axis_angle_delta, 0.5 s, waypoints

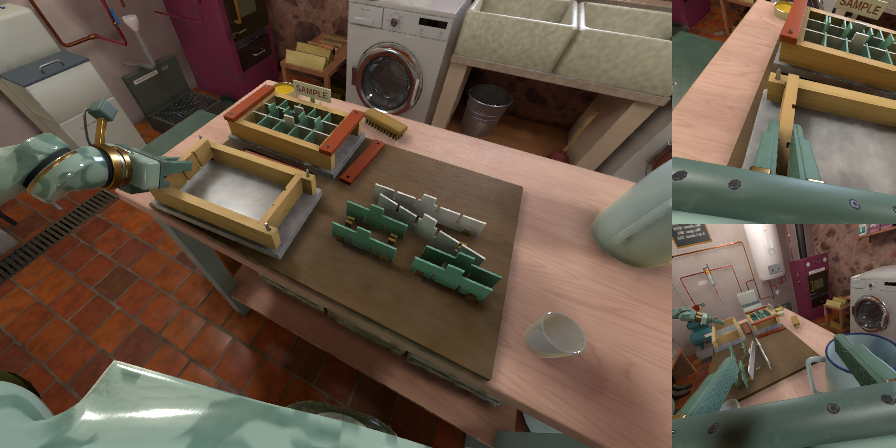R 420 -486 275, 58 80 -13, 81 -59 0, 110. L 497 418 88, 78 -14 -60, -20 -98 -3, 13. Base. Camera 152 14 461, 58 13 -80, 22 -97 0

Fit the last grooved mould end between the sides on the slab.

right position: 0.3 0.2 0.1; rotation: -0.62 0.78 0.03 0.1
left position: 0.2 0.0 -2.5; rotation: -0.13 0.99 0.08 2.4; gripper: 0.0
base: 0.0 0.0 0.0
